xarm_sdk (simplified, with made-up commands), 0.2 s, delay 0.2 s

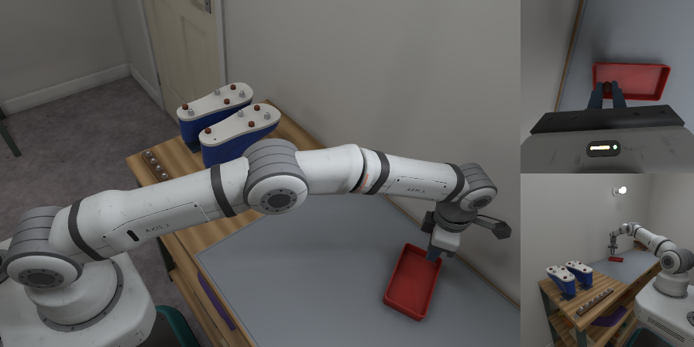R 736 -345 80, 5 -3 -100, -86 -51 -3, 16. Base. Camera 148 -484 810, 40 55 -73, 82 -57 2
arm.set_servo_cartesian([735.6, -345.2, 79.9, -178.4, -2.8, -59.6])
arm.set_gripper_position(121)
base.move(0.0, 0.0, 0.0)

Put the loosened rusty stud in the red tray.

arm.set_servo_cartesian([738.7, -349.2, 74.2, -177.7, -4.2, -59.6])
arm.set_gripper_position(0)
base.move(0.2, 0.0, 0.0)
